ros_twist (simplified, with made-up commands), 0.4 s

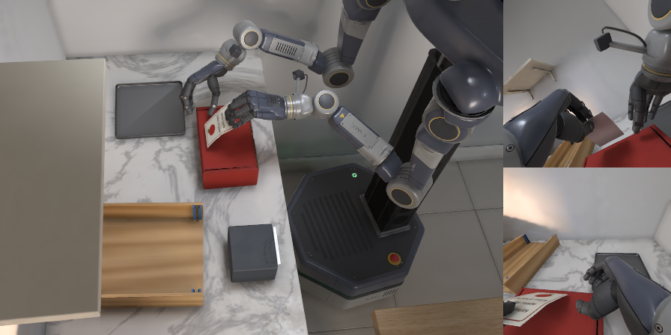R 535 -164 114, 23 63 -74, 94 -34 0, 40, tips 15 20 124, 21 75 125, 4 74 125, -12 75 122, -28 76 109. L 478 -74 186, 77 -16 -62, -61 7 -79, 0, tips 15 -40 123, 21 -51 125, 4 -52 124, -12 -48 121, -28 -49 109. Base. Camera 758 767 1321, -21 -50 -84, -95 30 6

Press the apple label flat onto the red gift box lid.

right_twist: {linear: {x: 0.000, y: 0.000, z: 0.000}, angular: {x: 0.00, y: 0.00, z: 0.00}}
right_gripper: {position: 0.041}
right_thumb: {thumb_x: 0.000, thumb_y: 0.000, thumb_z: 0.000}
right_index: {index_x: 0.000, index_y: 0.000, index_z: 0.000}
right_middle: {middle_x: 0.000, middle_y: 0.000, middle_z: 0.000}
right_ring: {ring_x: 0.000, ring_y: 0.000, ring_z: 0.000}
right_little: {little_x: 0.000, little_y: 0.000, little_z: 0.000}
left_twist: {linear: {x: -0.003, y: -0.010, z: -0.001}, angular: {x: 0.02, y: -0.07, z: 0.01}}
left_gripper: {position: 0.000}
left_thumb: {thumb_x: 0.000, thumb_y: 0.000, thumb_z: 0.000}
left_index: {index_x: 0.000, index_y: 0.000, index_z: 0.000}
left_middle: {middle_x: 0.000, middle_y: 0.000, middle_z: 0.000}
left_ring: {ring_x: 0.000, ring_y: 0.000, ring_z: 0.000}
left_little: {little_x: 0.000, little_y: 0.000, little_z: 0.000}
cmd_vel: {linear: {x: 0.000, y: 0.000}, angular: {z: 0.000}}
